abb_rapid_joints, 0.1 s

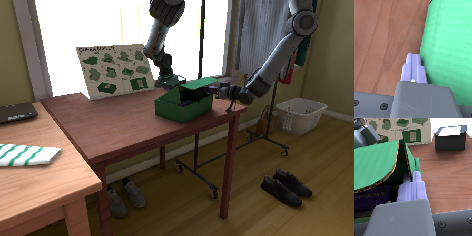R joints -21 -3 -37 53 53 44 27, 288 -101 99, 100 -1 -7, -1 -100 0, 2. L joints 34 6 -65 45 -46 -24 7, 434 -11 48, 0 -34 -94, -100 1 0, 0. Torso joints 725. Base. Camera -312 896 429, 57 -72 -39, -78 -62 1
T_ROB_R: MoveAbsJ [-20.9,-3.0,-37.2,52.6,52.6,44.0,27.3], vmax, fine, tool0;
T_ROB_R: g_MoveTo 2.0;
T_ROB_L: MoveAbsJ [34.3,5.8,-64.8,44.8,-46.3,-24.2,6.5], vmax, fine, tool0;
T_ROB_L: g_MoveTo 0.0;
Set_torso [724.9];
Set_base [0.0,0.0,0.0];

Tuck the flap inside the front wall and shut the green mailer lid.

T_ROB_R: MoveAbsJ [-20.8,-3.2,-37.0,52.2,52.6,44.5,27.6], vmax, fine, tool0;
T_ROB_R: g_MoveTo 0.0;
T_ROB_L: MoveAbsJ [34.0,4.8,-65.3,42.4,-44.9,-23.1,5.3], vmax, fine, tool0;
Set_base [0.1,-0.2,0.0];
